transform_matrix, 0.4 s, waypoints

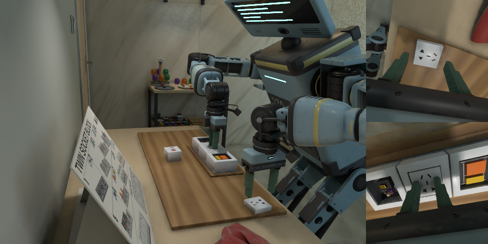R 386 -3 74, 0 0 -100, -11 99 0, 26. L 346 341 67, 0 0 -100, 97 22 0, 66. Base. Camera 685 1006 460, -17 -95 -28, -99 16 3
right matrix: -0.994 -0.106 -0.003 0.386 -0.106 0.994 -0.001 -0.003 0.003 -0.001 -1.000 0.074; gripper: 0.026
left matrix: -0.225 0.974 -0.002 0.346 0.974 0.225 0.000 0.341 0.000 -0.002 -1.000 0.067; gripper: 0.066
base: 0.000 0.000 0.000

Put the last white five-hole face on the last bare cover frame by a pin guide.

right matrix: -0.994 -0.106 -0.010 0.386 -0.106 0.994 -0.004 -0.003 0.010 -0.003 -1.000 0.069
left matrix: -0.225 0.974 -0.003 0.348 0.974 0.225 -0.001 0.341 0.000 -0.003 -1.000 0.059
